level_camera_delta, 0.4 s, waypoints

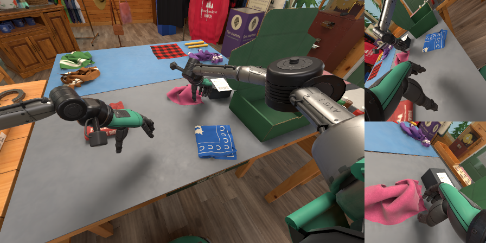R 100 463 627, 2 100 2, 60 -3 80, 43, tips 14 18 124, 22 76 126, 4 76 126, -13 76 122, -28 78 109. L -129 401 292, 0 100 0, -79 0 -61, 96, tips 15 10 124, 21 -100 126, 4 -104 125, -12 -105 122, -28 -103 103. Base. Head -23 40. Camera 506, 3 72 69, 100 -5 0

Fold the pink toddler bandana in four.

R502526505500500500499t500500500i499499500m499500501r500500500l500500500 L500500500t500500500i500496498m500500499r500501500l500500500 B500500500 E501500
